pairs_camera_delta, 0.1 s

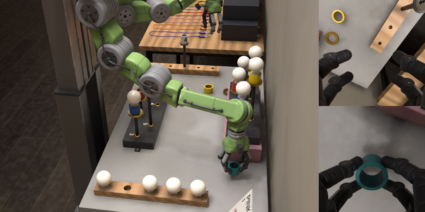R 278 226 1570, 4 83 56, 98 -13 12, 24, tips 19 -20 146, 18 20 146, -18 20 145, -18 -20 146. L 257 -381 2064, 3 83 55, -33 -51 79, 57, tips 19 36 147, 18 -36 146, -18 -36 146, -18 36 146. Base. Camera 1121, -4 -83 -56

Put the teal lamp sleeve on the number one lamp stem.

R: position x=-20 y=-38 z=-2 rotation rx=-0.1 ry=-1.8 rz=-1.1 grip=-15 thumb thumb_x=+0 thumb_y=+10 thumb_z=-3 index index_x=+0 index_y=-14 index_z=-5 middle middle_x=+0 middle_y=-14 middle_z=-5 ring ring_x=+0 ring_y=+15 ring_z=-5 | L: position x=+0 y=+0 z=+0 grip=+1 thumb thumb_x=+0 thumb_y=+0 thumb_z=+0 index index_x=+0 index_y=+0 index_z=+0 middle middle_x=+0 middle_y=+0 middle_z=+0 ring ring_x=+0 ring_y=+0 ring_z=+0 | base forward=+0 left=+0 turn_left=+0.0
